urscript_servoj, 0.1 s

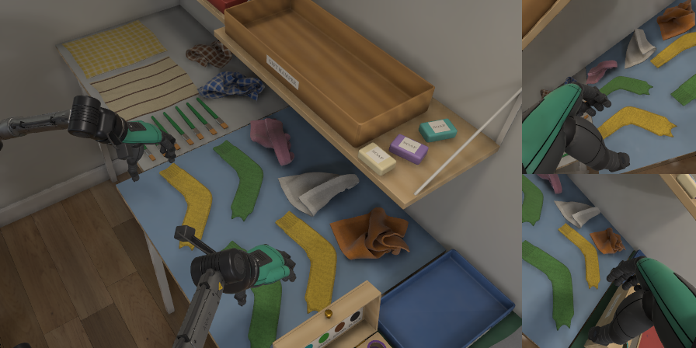R joints -23 132 30 111 94 -43 47, 544 -233 254, -1 -1 -100, 100 10 -1, 74, tips 15 3 125, 21 91 125, 4 94 125, -12 93 122, -28 94 107. L joints 84 42 -58 106 55 -94 53, 554 133 273, 0 0 -100, -100 1 0, 75, tips 15 -3 125, 21 -92 125, 4 -95 125, -12 -92 122, -28 -96 107. Torso joints 236. Base. Camera 229 -582 1092, 45 49 -75, 75 -66 1
servoj([-0.4037, 2.3024, 0.5269, 1.9294, 1.6320, -0.7506, 0.8265]) # right
rq_move(58) # right
set_thumb([0.015, 0.003, 0.125]) # right
set_index([0.021, 0.091, 0.125]) # right
set_middle([0.004, 0.094, 0.125]) # right
set_ring([-0.012, 0.093, 0.122]) # right
set_little([-0.028, 0.094, 0.107]) # right
servoj([1.4701, 0.7280, -1.0172, 1.8581, 0.9558, -1.6368, 0.9199]) # left
rq_move(55) # left
set_thumb([0.015, -0.003, 0.125]) # left
set_index([0.021, -0.092, 0.125]) # left
set_middle([0.004, -0.095, 0.125]) # left
set_ring([-0.012, -0.092, 0.122]) # left
set_little([-0.028, -0.096, 0.107]) # left
set_torso([0.236])
set_base([0.000, 0.000, 0.0000])

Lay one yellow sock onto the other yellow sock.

servoj([-0.4388, 2.3190, 0.5261, 1.9282, 1.6063, -0.7157, 0.8440]) # right
rq_move(72) # right
set_thumb([0.015, 0.004, 0.125]) # right
set_index([0.021, 0.090, 0.125]) # right
set_middle([0.004, 0.092, 0.125]) # right
set_ring([-0.012, 0.091, 0.122]) # right
set_little([-0.028, 0.090, 0.108]) # right
servoj([1.4504, 0.6552, -1.0587, 1.8119, 0.8928, -1.6077, 0.9510]) # left
rq_move(73) # left
set_thumb([0.015, -0.004, 0.125]) # left
set_index([0.021, -0.090, 0.125]) # left
set_middle([0.004, -0.092, 0.125]) # left
set_ring([-0.012, -0.090, 0.122]) # left
set_little([-0.028, -0.097, 0.107]) # left
